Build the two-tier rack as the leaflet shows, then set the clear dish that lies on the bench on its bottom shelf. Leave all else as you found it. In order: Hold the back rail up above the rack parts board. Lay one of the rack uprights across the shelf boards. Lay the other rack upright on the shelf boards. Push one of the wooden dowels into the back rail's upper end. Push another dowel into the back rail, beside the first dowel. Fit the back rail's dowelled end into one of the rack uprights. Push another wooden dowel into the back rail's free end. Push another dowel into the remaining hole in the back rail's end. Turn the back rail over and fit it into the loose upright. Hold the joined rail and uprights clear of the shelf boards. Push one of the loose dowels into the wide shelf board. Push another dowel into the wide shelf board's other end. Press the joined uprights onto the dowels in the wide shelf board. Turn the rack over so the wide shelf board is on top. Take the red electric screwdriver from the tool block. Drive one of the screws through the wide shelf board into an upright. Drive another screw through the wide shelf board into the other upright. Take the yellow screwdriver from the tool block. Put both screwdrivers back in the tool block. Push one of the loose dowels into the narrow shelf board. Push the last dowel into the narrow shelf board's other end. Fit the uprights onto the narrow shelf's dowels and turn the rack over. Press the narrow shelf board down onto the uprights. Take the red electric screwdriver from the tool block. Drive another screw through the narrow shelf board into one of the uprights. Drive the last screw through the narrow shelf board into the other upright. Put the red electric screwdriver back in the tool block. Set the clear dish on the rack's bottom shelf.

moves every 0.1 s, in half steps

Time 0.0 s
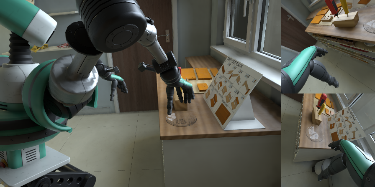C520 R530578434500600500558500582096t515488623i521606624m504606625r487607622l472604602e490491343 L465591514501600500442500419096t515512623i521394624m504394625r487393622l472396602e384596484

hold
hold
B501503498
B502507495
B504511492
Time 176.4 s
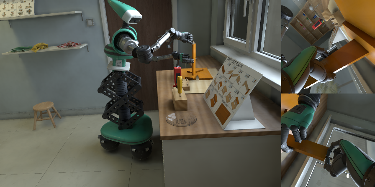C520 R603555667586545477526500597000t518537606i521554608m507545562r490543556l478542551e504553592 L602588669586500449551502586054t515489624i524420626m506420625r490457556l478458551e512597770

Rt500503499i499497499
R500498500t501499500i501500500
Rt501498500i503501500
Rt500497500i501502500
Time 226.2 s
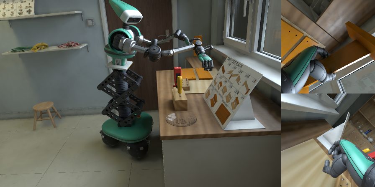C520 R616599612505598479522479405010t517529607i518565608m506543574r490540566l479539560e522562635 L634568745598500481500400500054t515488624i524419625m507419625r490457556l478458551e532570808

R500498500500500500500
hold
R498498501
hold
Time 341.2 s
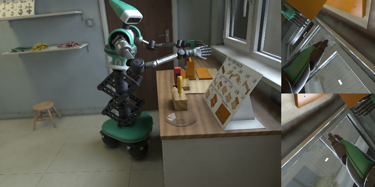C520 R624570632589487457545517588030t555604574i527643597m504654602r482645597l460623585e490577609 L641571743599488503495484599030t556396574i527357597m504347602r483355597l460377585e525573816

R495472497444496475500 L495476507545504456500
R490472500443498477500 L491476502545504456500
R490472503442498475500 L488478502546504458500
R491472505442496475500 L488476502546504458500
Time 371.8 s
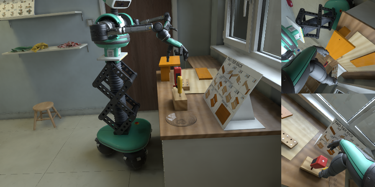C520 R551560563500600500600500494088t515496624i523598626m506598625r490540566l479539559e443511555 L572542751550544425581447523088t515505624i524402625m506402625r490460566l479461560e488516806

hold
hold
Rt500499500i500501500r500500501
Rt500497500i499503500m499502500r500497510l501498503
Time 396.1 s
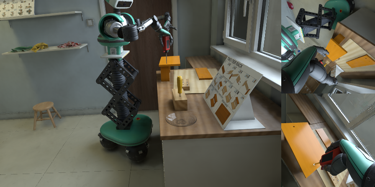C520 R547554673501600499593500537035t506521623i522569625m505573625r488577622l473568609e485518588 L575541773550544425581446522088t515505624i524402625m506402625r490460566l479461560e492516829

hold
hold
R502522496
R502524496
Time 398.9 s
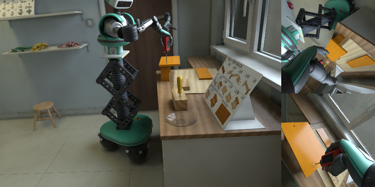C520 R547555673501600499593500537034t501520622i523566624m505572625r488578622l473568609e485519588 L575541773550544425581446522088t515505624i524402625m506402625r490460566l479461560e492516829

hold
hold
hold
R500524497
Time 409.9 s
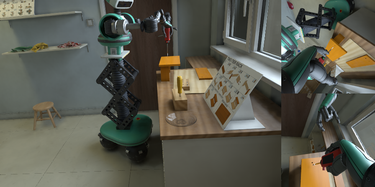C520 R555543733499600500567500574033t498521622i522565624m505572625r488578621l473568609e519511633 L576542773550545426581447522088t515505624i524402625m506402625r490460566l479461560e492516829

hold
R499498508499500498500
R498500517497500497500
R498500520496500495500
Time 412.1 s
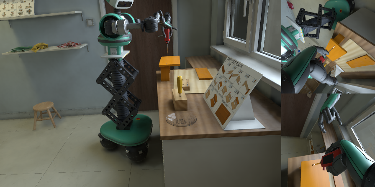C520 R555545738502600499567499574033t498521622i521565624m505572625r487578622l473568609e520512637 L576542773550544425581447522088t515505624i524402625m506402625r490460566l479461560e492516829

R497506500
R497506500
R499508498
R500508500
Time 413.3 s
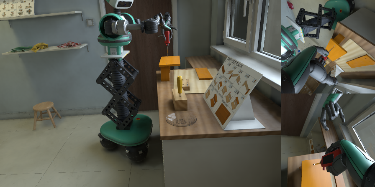C520 R555550738502600499567500574033t498521622i521565624m505572625r487578622l473568609e520514637 L576541773550544425581447522088t515505624i524402625m506402625r490460566l479461560e492516829

R500496500
hold
hold
hold
R500500500
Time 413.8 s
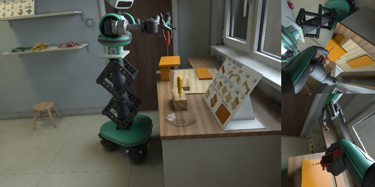C520 R555550738502600499567500574033t498521622i521565624m505572625r487578622l473568609e520514637 L576542773550544425581447522088t515505624i524402625m506402625r490460566l479461560e492516829

R500506500
R499510498
R499516498
R500518500
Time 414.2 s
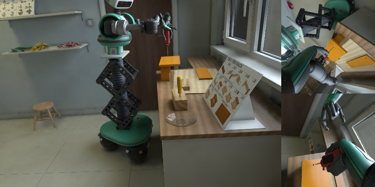C520 R555551738503600499567499574033t497521622i521565624m505572625r487578622l473568609e520514637 L575541773550544426581446522088t515505624i524402625m506402625r490460566l479461560e492516829

R502520499
R503522497
R503524497
Rt522551478i499480492r500493499
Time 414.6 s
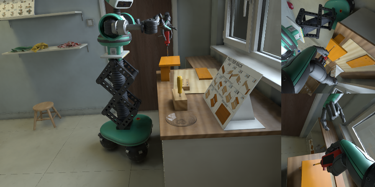C520 R555551738503600499567499574033t497520622i521564624m505572625r487578622l473568609e520515637 L575541773550544426581446522088t515505624i524402625m506402625r490460566l479461560e492516829

hold
R503524497
hold
R502524499
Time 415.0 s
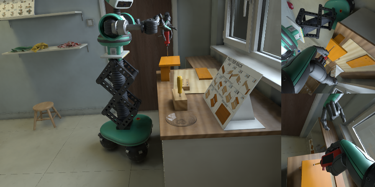C520 R555551738503600499567499574034t500520622i521565624m505572625r487578621l473568609e520515637 L575541773550544426581446522088t515505624i524402625m506402625r490460566l479461560e492516829

hold
hold
R503524497
hold
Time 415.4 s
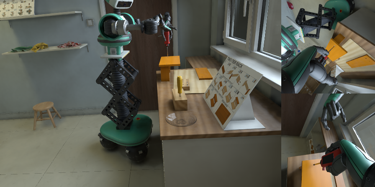C520 R555552738503600499567499574034t499520622i521565624m505572625r487578621l473568609e520515637 L575541773550544426581446522088t515505624i524402625m506402625r490460566l479461560e492516829

R502524496
hold
hold
R503524497
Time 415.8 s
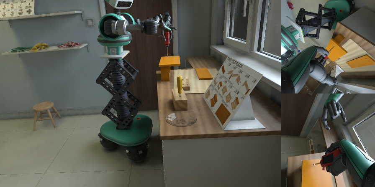C520 R555552738503600499567499574034t499520622i521565624m505572625r487578621l473568609e520515637 L575541773550544426581446522088t515505624i524402625m506402625r490460566l479461560e492516829

hold
hold
R503524497
hold
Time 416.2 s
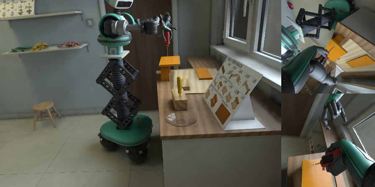C520 R555553738503600499567499575034t499520622i521565624m505572625r487578621l473568609e520515637 L575541773550544426581446522088t515505624i524402625m506402625r490460566l479461560e492516829

R503524497
hold
hold
R503524497
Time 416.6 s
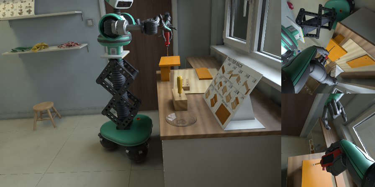C520 R555553738503600499567499575034t499520622i521565624m505572625r487578621l473568609e520515637 L575541773550544426581446522088t515505624i524402625m506402625r490460566l479461560e492516829

hold
hold
R503524497
hold
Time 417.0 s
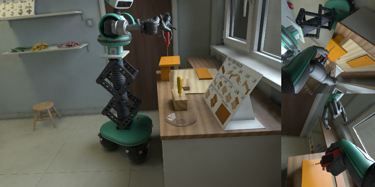C520 R555553738503600499567499575034t499520622i521565624m505572625r487578621l473568609e520516637 L575541773550544426581446522088t515505624i524402625m506402625r490460566l479461560e492516829

hold
R503524497
hold
hold
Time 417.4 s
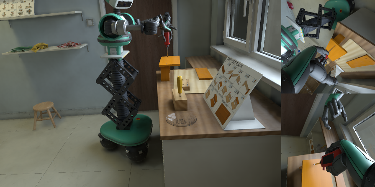C520 R555553738503600499567499575033t499520622i521565624m505572625r487578621l473568609e520516637 L575541773550544426581446522088t515505624i524402625m506402625r490460566l479461560e492516829

R503524497
hold
R503524497
hold
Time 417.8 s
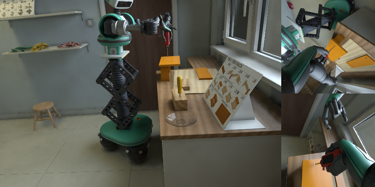C520 R555554738503600499566499575033t499520622i521565624m505572625r487578621l473568609e520516637 L575541773550544426581446522088t515505624i524402625m506402625r490460566l479461560e492516829

R503524497
hold
R503524497
hold
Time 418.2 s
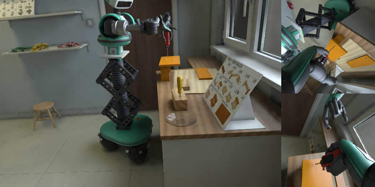C520 R555554738503600499566499575033t499520622i521565624m505572625r487578621l473568609e520516637 L575541773550544426581446522088t515505624i524402625m506402625r490460566l479461560e492516829

R503524497
hold
R503524497
hold
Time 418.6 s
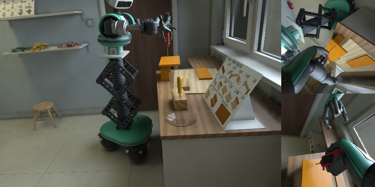C520 R555554738503600499566499575033t498520622i521565624m505572625r487578621l473568609e520516637 L575541773550544426581446522088t515505624i524402625m506402625r490460566l479461560e492516829

R503524497
hold
R503524497
hold
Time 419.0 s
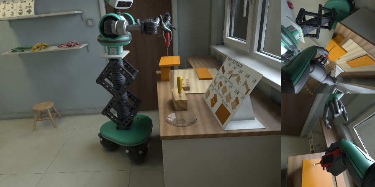C520 R555554738503600499566499575033t498520622i521565624m505572625r487578621l473568609e520516637 L575541773550544426581446522088t515505624i524402625m506402625r490460566l479461560e492516829

R503524497
hold
R503524497
hold
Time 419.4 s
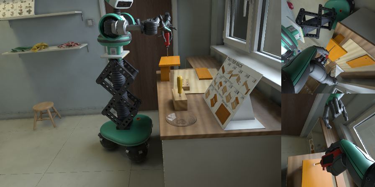C520 R555554738503600499566499575033t498520622i521565624m505572625r487578621l473568609e520516637 L575541773550544426581446522088t515505624i524402625m506402625r490460566l479461560e492516829

R503524497
hold
hold
hold
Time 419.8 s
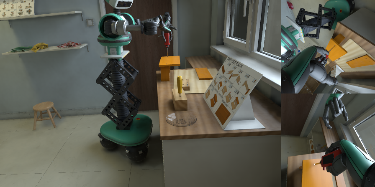C520 R555555738503600498566499575033t498520622i521565624m505572625r487578621l473568609e520516637 L575541773550544426581446522088t515505624i524402625m506402625r490460566l479461560e492516829

hold
hold
hold
hold
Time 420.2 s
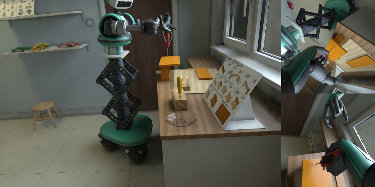C520 R555555738503600498566499575033t498520622i521565624m505572625r487578621l473568609e520516637 L575541773550544426581446522088t515505624i524402625m506402625r490460566l479461560e492516829

hold
hold
hold
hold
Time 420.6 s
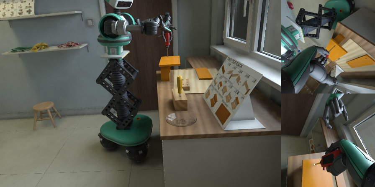C520 R555555738503600498566499575033t498520622i521565624m505572625r487578621l473568609e520516637 L575541773550544426581446522088t515505624i524402625m506402625r490460566l479461560e492516829

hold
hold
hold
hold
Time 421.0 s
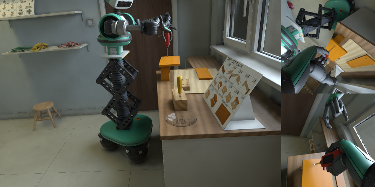C520 R555555738503600498566499575033t498520622i521565624m505572625r487578621l473568609e520516637 L575541773550544426581446522088t515505624i524402625m506402625r490460566l479461560e492516829

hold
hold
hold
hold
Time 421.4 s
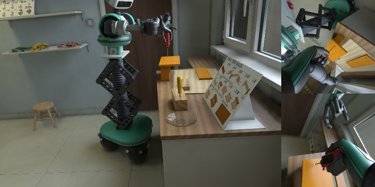C520 R555555738503600498566499575033t498520622i521565624m505572625r487578621l473568609e520516637 L575541773550544426581446522088t515505624i524402625m506402625r490460566l479461560e492516829

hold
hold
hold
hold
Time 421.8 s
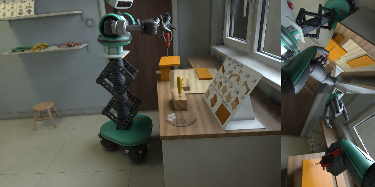C520 R555555738503600498566499575033t498520622i521565624m505572625r487578621l473568609e520517637 L575541773550544426581446522088t515505624i524402625m506402625r490460566l479461560e492516829

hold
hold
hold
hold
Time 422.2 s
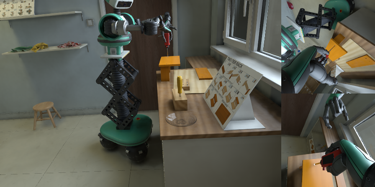C520 R555555738503600498566499575033t498520622i521565624m505572625r487578621l473568609e520517637 L575541773550544426581446522088t515505624i524402625m506402625r490460566l479461560e492516829

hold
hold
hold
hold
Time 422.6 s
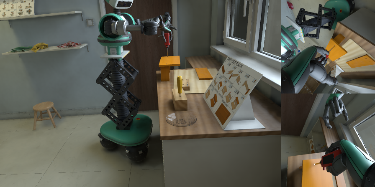C520 R555555738503600498566499575033t498520622i521565624m505572625r487578621l473568609e520517637 L575541773550544426581446522088t515505624i524402625m506402625r490460566l479461560e492516829

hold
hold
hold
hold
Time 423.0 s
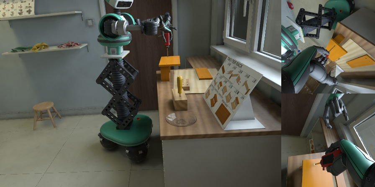C520 R555555738503600498566499575033t498520622i521565624m505572625r487578621l473568609e520517637 L575541773550544426581446522088t515505624i524402625m506402625r490460566l479461560e492516829

R502522499
R502524499
hold
R503524497
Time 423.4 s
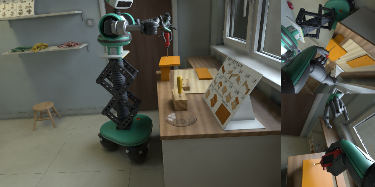C520 R555555738503600498566499575033t498520622i521565624m505572625r487578621l473568609e520517637 L575541773550544426581446522088t515505624i524402625m506402625r490460566l479461560e492516829

hold
R503526497
hold
R503524497
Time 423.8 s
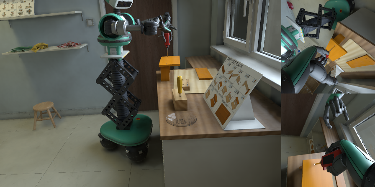C520 R555555738504600498566499575033t497520622i521564624m506572624r487578621l473568609e520517637 L575541773550544426581446522088t515505624i524402625m506402625r490460566l479461560e492516829

hold
hold
R503526497
hold
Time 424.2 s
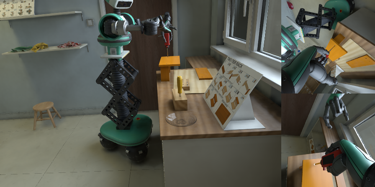C520 R555555738504600498566499575033t497520622i521564624m506572624r487578621l473568609e520517637 L575541773550544426581446522088t515505624i524402625m506402625r490460566l479461560e492516829

hold
hold
hold
R503524497
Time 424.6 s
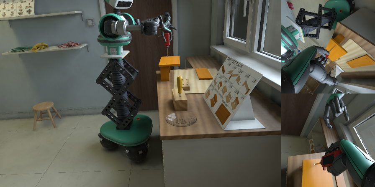C520 R555555738504600498566499575033t496520621i521564624m506572624r487578621l473568609e520517637 L575541773550544426581446522088t515505624i524402625m506402625r490460566l479461560e492516829

hold
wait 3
R503526497
hold
hold
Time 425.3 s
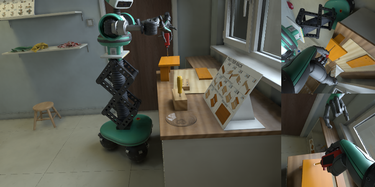C520 R555555738504600498566499575033t496520621i521564624m506572624r487578621l473568609e520517637 L575541773550544426581446522088t515505624i524402625m506402625r490460566l479461560e492516829

hold
hold
hold
R503524497
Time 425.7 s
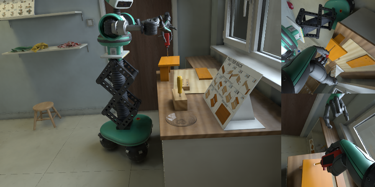C520 R555555738504600498566499575033t496520621i521564624m506572624r487578621l473568609e520517637 L575541773550544426581446522088t515505624i524402625m506402625r490460566l479461560e492516829

hold
hold
R503526497
hold
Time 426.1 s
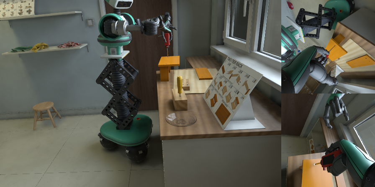C520 R555555738504600499566499575033t496520621i521564624m506572624r487578621l473568609e520517637 L575541773550544426581446522088t515505624i524402625m506402625r490460566l479461560e492516829

hold
hold
hold
R503524497
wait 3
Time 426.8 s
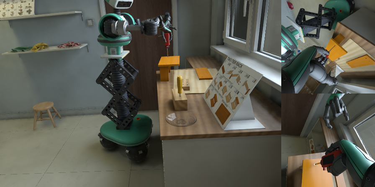C520 R555555738504600498566499575033t496520621i521564624m506572624r487578621l473568609e520517637 L575541773550544426581446522088t515505624i524402625m506402625r490460566l479461560e492516829

hold
hold
hold
hold
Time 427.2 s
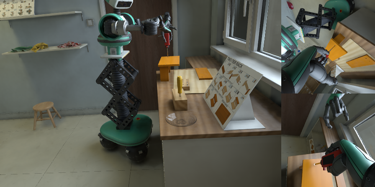C520 R555555738504600499566499575033t496520621i521564624m506572624r487578621l473568609e520517637 L575541773550544426581446522088t515505624i524402625m506402625r490460566l479461560e492516829

R503508497
R505492496
R506470498
R503452497t518550478i499477491m499484495
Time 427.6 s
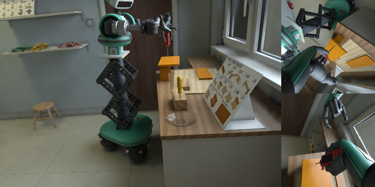C520 R556553738502600498567500574035t503521623i522568625m505573625r487577622l473568609e520516637 L576542773550544425582447522088t515505624i524402625m506402625r490460566l479461560e492516829

R498444501t514550478r501493499
R497446500
R498454501t511550477
R500462500
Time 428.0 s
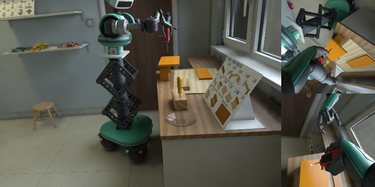C520 R555542738502600499567499574034t504521623i524567625m505573625r487577622l473568609e520511638 L576541773550544425581446522088t515505624i524402625m506402625r490460566l479461560e492516829

R500480500
Rt511549478r502493499
hold
hold
